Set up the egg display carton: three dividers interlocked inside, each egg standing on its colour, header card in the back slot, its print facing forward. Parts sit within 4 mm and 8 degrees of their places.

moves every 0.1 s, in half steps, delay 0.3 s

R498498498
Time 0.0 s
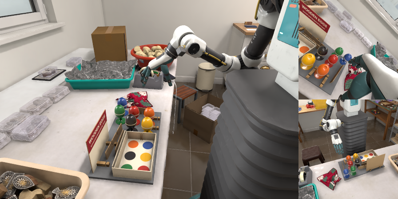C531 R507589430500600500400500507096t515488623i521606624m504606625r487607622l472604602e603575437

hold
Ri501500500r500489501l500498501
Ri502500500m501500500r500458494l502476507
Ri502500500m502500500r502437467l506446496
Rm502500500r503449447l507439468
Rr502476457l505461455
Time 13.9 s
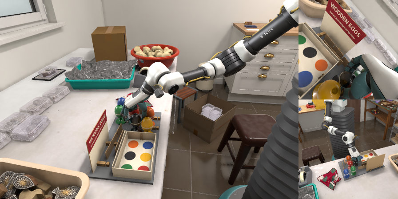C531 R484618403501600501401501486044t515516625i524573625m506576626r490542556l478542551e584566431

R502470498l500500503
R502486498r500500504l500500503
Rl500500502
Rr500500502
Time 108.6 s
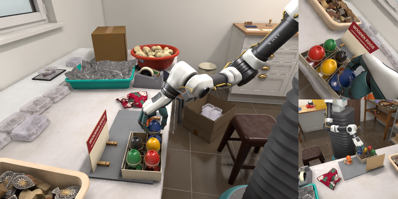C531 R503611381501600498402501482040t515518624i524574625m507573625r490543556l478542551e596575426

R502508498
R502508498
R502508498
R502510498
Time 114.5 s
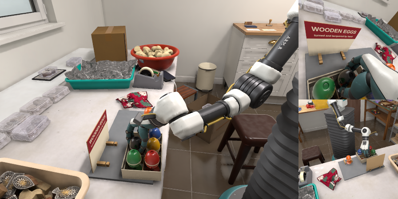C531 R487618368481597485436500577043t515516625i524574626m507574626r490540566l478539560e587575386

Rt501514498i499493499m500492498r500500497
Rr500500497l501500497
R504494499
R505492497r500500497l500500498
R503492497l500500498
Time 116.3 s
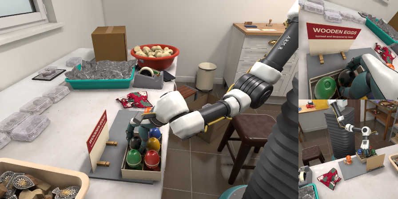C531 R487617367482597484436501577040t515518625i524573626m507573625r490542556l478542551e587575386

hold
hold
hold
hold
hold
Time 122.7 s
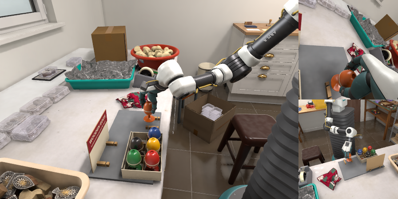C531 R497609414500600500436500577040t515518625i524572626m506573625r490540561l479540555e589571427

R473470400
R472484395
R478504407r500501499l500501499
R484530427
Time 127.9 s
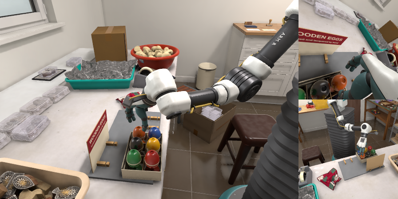C531 R488606382500600500436500577059t514510624i524584626m506583625r490540564l478539559e579571390

R504496499
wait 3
R498476500500496500500t501507500i500494500m500494500
R491458496500492502500t501513500i500488500m500488500
R472450490501480504500i500488500m500488500
R456460484503470505500t500511500i500487500m500488500
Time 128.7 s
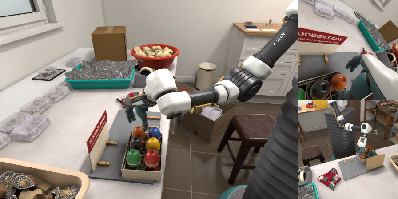C531 R488606382500600500436500577059t514510624i524584626m506583625r490540566l478539559e579571390

R443466481505462507500t500509500i500489500m500489500
R439470480504458509500t500509500i500494500m500495500
R439472480504456509500t500503500i500496500m500496500
R439472480502458509500t500503500
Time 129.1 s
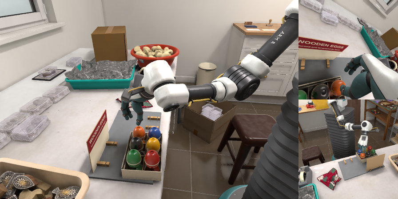C531 R483599380498600501427498569033t515522624i524570626m506570625r490540566l478539559e576569390

R439470480502458509500t500502499i499497499m500497499
R441472481502458509500t500502500i500499500m500499500
R445474482504460509500
R449474482505464507500i500501500
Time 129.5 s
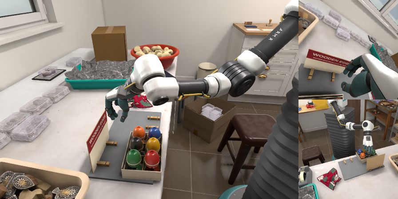C531 R470594377493600502411492545019t515529624i524563626m506563626r490540566l478539559e571565389

R460478485503472507500
R474484490501480504500
R489492495
R498492500500496502500
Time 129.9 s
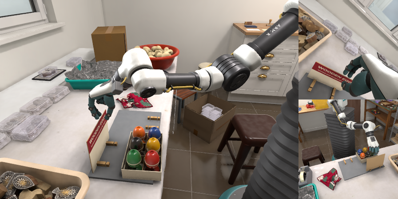C531 R458589373487599502403487520016t516531624i524562626m506562626r490540566l478539559e565559388

hold
hold
hold
R504514499
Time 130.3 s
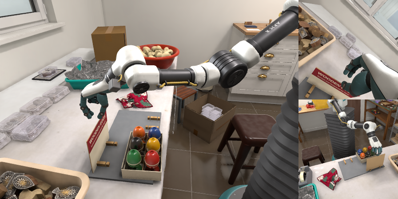C531 R454588372486599502402485511016t516531624i523562625m506562626r490540566l478539559e562556388

R505530497
R505542497
R504540499500500502500
R504534499
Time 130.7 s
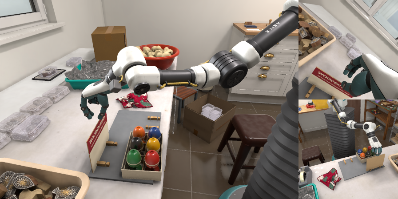C531 R454590372485599501402485511016t516531624i523562625m506562626r490540566l478539559e563556388

R504526499
hold
hold
R502496498
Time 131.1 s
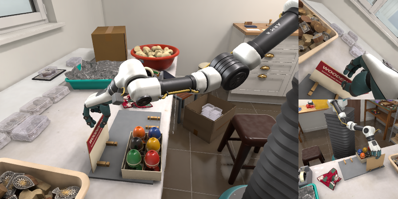C531 R454598372485599501402485511016t516531624i523562625m506562626r490540566l478539559e564558388

hold
hold
Rt499505500i500496500m500495500
hold
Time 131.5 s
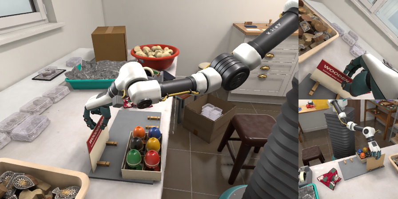C531 R454599371485599501402485511016t516531624i523562625m506562626r490540566l478539559e564558387

Rt500505500i500495500m500494500
Rt500505500i500495500m500494500
Rt500505500i500495500m500494500
Rt500505500i500495500m500495500
R504492501t500501499i500497500m500498499
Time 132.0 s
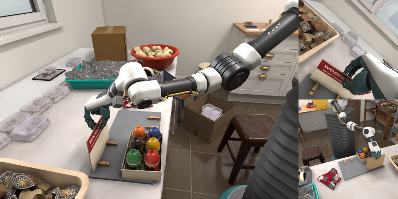C531 R454599371485599501402485511007t515536624i523558625m506557626r490540566l478539559e564558387

R504488501t501507497i499498498m500496497r500500499
R504480501t502514494i499495497m499493495r500500497l501500497
R504474499t502518493i498494497m499492496
R506464499m499492496r500500497
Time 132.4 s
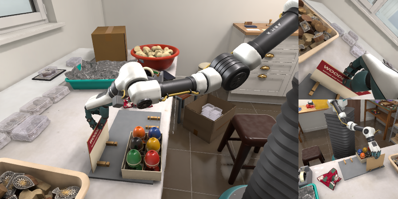C531 R454599371485599501402485511000t515538625i524554626m506553626r490540566l478539559e564558387

R508452500r500500497l501501498
R525444497i499493497l501501498
R555444494501498496500r500500497l500501498
R582458490501496494500
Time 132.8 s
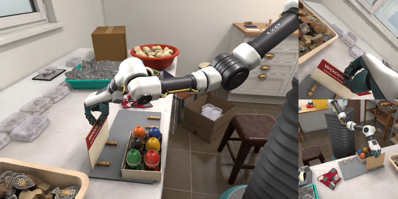C531 R455595371485599501402485511000t515540624i523554625m506552625r490540563l479539556e564558388

R599474489499494494500r500501497l500500498
R592490490499494496500
R574496492499496496500t501515494r500501498l500501498
R544498493
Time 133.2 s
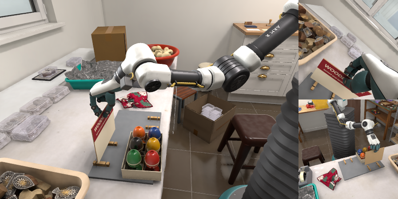C531 R463585370486599501401486509000t515540624i523553625m506552625r490540560l479540554e568562392

R522498495
Rr500501499l500501499
hold
hold
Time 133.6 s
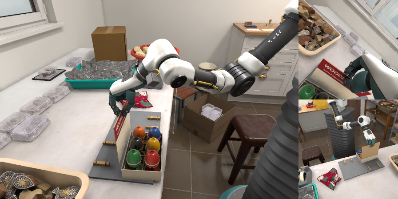C531 R477584369488599500401488507000t515540624i523553625m506552625r490541557l478541552e576569396

R509500498500496498500r499501499
R513504497500492500500
R513506499500492500500
R506506499
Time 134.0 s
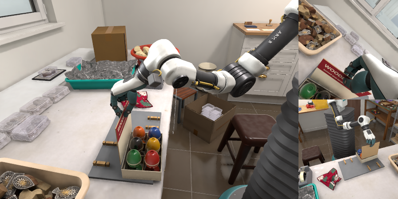C531 R478585369489599500401489507000t515540624i523553625m506552625r490542556l478542551e576570396

R502506498
R502506498
R498502500
R494498499502500500500
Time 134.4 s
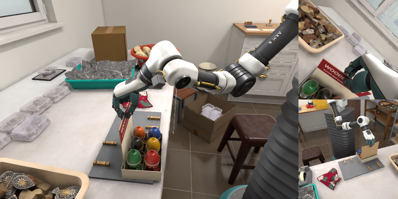C531 R480586368489599500401489503000t515540624i523553625m506552625r490542556l478542551e578571398

R495500493506500501500
R499504485508500500500
R502504482
R502500484504500499500
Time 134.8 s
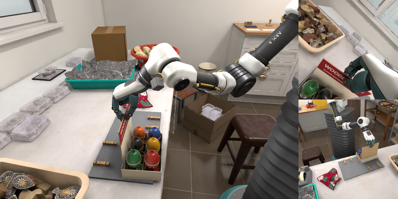C531 R479588368489599500401489503000t515540624i523553625m506552625r490542556l478542551e577570397

R502504492500500500500
R504510501498500502500
R506516510496500501500
R506516511494500501500
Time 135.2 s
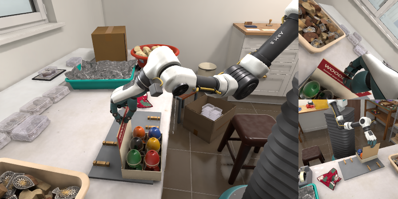C531 R478589365490599504401490502000t515540624i523553625m506552625r490542556l478542551e577570392

R505508507
R503502503
hold
hold
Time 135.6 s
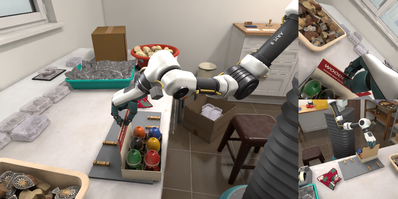C531 R479592367490599502401490502000t515540624i523553625m506552625r490542556l478542551e579571395

R503504503498500502500
R505512505
R505518505
R504518501
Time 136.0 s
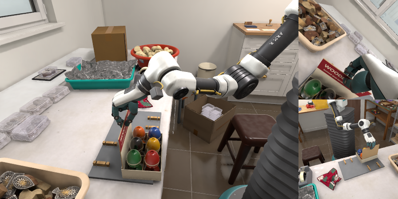C531 R479593367490599501401490503000t515540624i523553625m506552625r490542556l478542551e579571395

R504514499
R504508499
R502504500
R502502500
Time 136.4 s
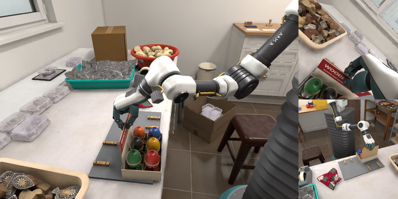C531 R479596368489599500401489503000t515540624i523553625m506552625r490542556l478542551e580572397

hold
hold
hold
R502496498t500508498i499497499m500496498
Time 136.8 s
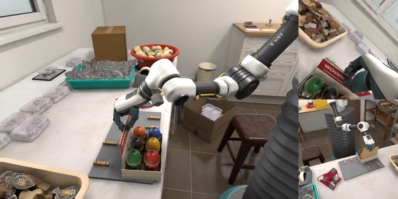C531 R479598368489599500401489503000t515540624i523553625m506552625r490542556l478542551e581573397

Rt500499500i500499500m500499500
R502494498t500498500i500502500m500502500
R502490498t500496500i500504500m500504500
R504474499t500490500i501511500m500513500r500499502l500499501
R508456502t500481500i500519500m500521500r500498506l501498505
R523440515500498498500t500484500m500517500r500499505l500499503
R543432528499494494500l501498505
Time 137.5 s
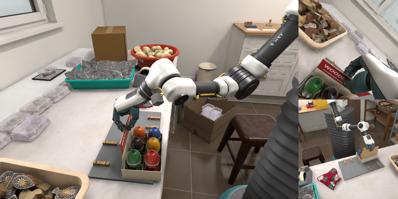C531 R479598368489599500401489503005t515537624i523556625m506556625r490542556l478542551e581573397

R566434545500492492500t500497500r500500502l501499504
R579440552500488490500i500501501
R580448555503488488500r500500502l500500502
R574452547501490488500r500500502l500500502
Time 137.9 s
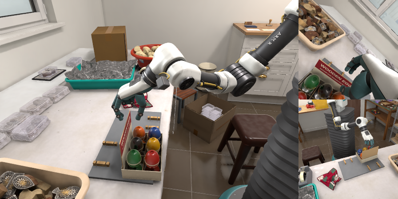C531 R484587371491600499400491501040t515520624i523574625m506574625r490541561l478540556e580572401

R560462536500492490500r500500502
R544472524501494494500r500500502
R524486511501496496500
hold
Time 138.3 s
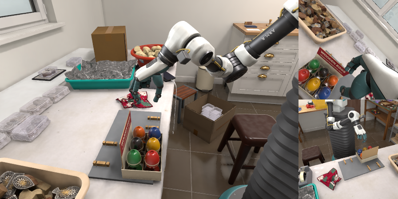C531 R499577381498600500400498494041t515519624i523575626m506575625r490541564l478539559e582569422

Rr500499501
hold
R500496498
hold
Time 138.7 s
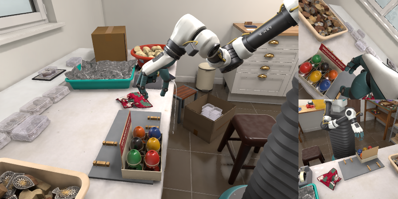C531 R503575383500600500400500491041t515519624i523575626m506575625r490541565l478539560e582563434

hold
hold
hold
hold
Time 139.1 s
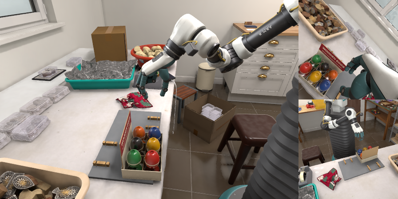C531 R503575383500600500400500491041t515519624i523575626m506575625r490540566l478539560e582563434

hold
hold
hold
hold
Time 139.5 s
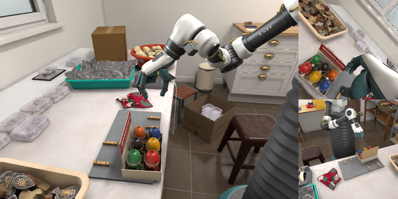C531 R503575383500600500400500491041t515519624i523575626m506575625r490540566l478539560e582563434

done
